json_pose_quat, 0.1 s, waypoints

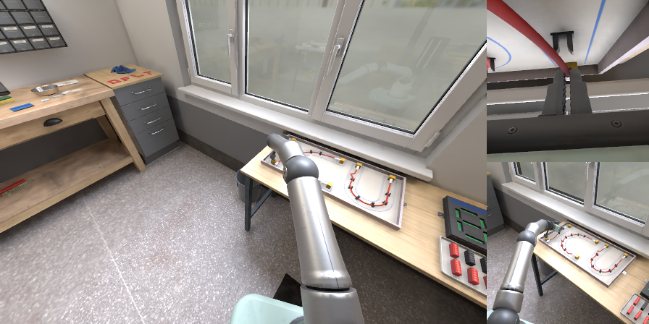R 891 106 45, 76 -35 -55, 42 91 0, 5. Base. Camera 14 170 658, 72 17 -67, 23 -97 0
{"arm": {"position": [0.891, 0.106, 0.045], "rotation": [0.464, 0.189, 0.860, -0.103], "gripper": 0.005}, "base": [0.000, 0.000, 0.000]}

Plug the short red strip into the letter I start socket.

{"arm": {"position": [0.907, 0.100, 0.031], "rotation": [0.465, 0.184, 0.860, -0.098], "gripper": 0.000}, "base": [0.000, 0.000, -0.001]}
